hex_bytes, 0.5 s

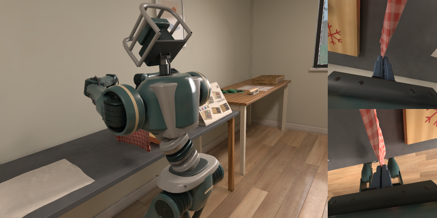R -125 323 1093, 0 100 -1, 68 0 73, 2. L -355 324 1305, -13 98 12, -68 0 -73, 2. Base. Camera 1336, -2 25 97, 100 8 0

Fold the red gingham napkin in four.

800800800800800800FFF800800800800800800F7E800800800
